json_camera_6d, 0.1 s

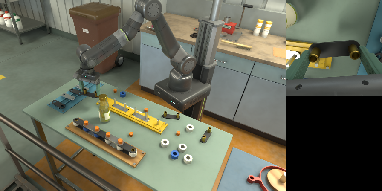R -288 -24 1188, -3 79 61, -95 -22 24, 86. Base. Camera 1689, 3 -80 -61
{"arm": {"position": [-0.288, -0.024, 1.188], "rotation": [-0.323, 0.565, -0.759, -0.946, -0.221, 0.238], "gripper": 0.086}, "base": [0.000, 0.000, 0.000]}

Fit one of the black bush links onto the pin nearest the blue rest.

{"arm": {"position": [-0.236, -0.033, 1.196], "rotation": [-0.425, 0.539, -0.727, -0.905, -0.280, 0.321], "gripper": 0.076}, "base": [0.000, 0.000, 0.000]}
